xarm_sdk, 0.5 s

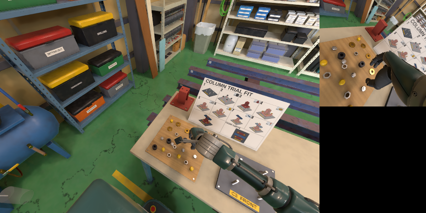R 454 46 958, 1 1 -100, 92 40 1, 44, tips 15 18 124, 24 76 126, 6 76 125, -10 41 66, -21 39 59. Base. Head 32 48. Camera 121 38 1559, 57 35 -75, 52 -85 0
arm.set_servo_cartesian([453.9, 46.2, 957.7, 179.5, -0.1, 113.4])
arm.set_gripper_position(386)
arm.move_thumb(15.4, 17.6, 124.2)
arm.move_index(23.9, 76.1, 125.8)
arm.move_middle(5.9, 76.3, 125.2)
arm.move_ring(-9.5, 40.6, 66.2)
arm.move_little(-20.9, 39.2, 59.2)
base.move(0.0, 0.0, 0.0)
head.move(31.6, 48.2)

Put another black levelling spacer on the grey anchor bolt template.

arm.set_servo_cartesian([433.4, 157.8, 930.1, 180.1, -0.1, 114.4])
arm.move_thumb(15.4, 17.7, 124.3)
arm.move_middle(5.8, 77.2, 125.2)
arm.move_little(-21.4, 38.8, 58.7)
